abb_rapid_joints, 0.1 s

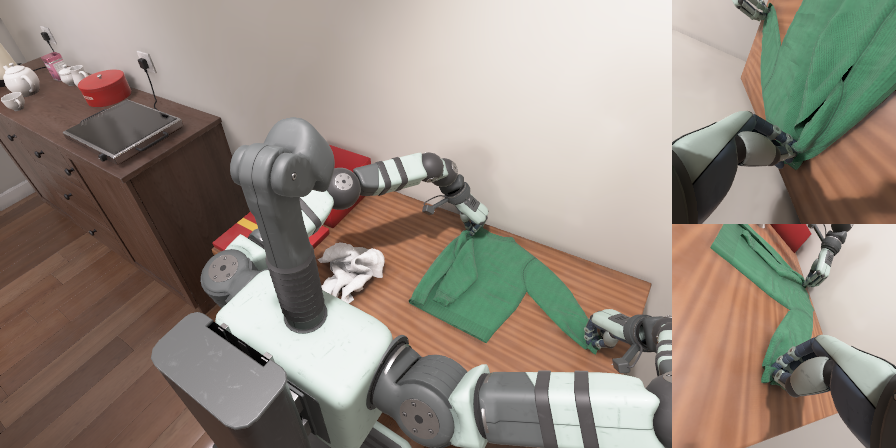R joints 154 61 -5 97 12 -37 -101, 459 -395 13, 2 3 -100, 61 79 4, 0, tips 14 40 101, 19 48 106, 4 46 105, -10 40 103. L joints 102 -5 58 40 37 -39 -112, 638 -41 24, 22 13 -97, -6 99 11, 0, tips 12 -39 104, 20 -47 107, 4 -37 105, -11 -38 102. Torso joints 583. Base. Camera -204 -329 863, 54 50 -67, 59 -80 -11
T_ROB_R: MoveAbsJ [154.3,61.2,-4.7,97.3,11.9,-36.8,-100.7], vmax, fine, tool0;
T_ROB_R: g_MoveTo 0.0;
T_ROB_R: Set_thumb [13.8,40.3,101.2];
T_ROB_R: Set_index [19.3,48.3,106.1];
T_ROB_R: Set_middle [3.9,46.3,105.2];
T_ROB_R: Set_ring [-10.4,40.0,102.5];
T_ROB_L: MoveAbsJ [102.1,-4.9,57.7,39.6,37.1,-38.9,-112.5], vmax, fine, tool0;
T_ROB_L: g_MoveTo 0.0;
T_ROB_L: Set_thumb [12.2,-39.3,104.3];
T_ROB_L: Set_index [19.9,-47.2,106.9];
T_ROB_L: Set_middle [3.7,-36.5,104.7];
T_ROB_L: Set_ring [-10.7,-38.3,102.3];
Set_torso [582.6];
Set_base [0.0,0.0,0.0];

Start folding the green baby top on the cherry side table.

T_ROB_R: MoveAbsJ [153.9,61.2,-4.7,97.2,11.8,-36.6,-100.8], vmax, fine, tool0;
T_ROB_R: Set_thumb [16.5,60.1,90.1];
T_ROB_R: Set_index [16.1,28.5,97.0];
T_ROB_R: Set_middle [4.2,37.7,100.8];
T_ROB_R: Set_ring [-10.4,39.9,102.5];
T_ROB_L: MoveAbsJ [102.0,-5.6,57.3,38.6,36.9,-39.5,-112.3], vmax, fine, tool0;
T_ROB_L: Set_thumb [15.3,-57.3,94.3];
T_ROB_L: Set_index [16.4,-33.7,100.9];
T_ROB_L: Set_middle [4.2,-36.0,102.2];
T_ROB_L: Set_ring [-10.7,-41.8,102.3];
Set_base [-0.1,0.0,0.0];
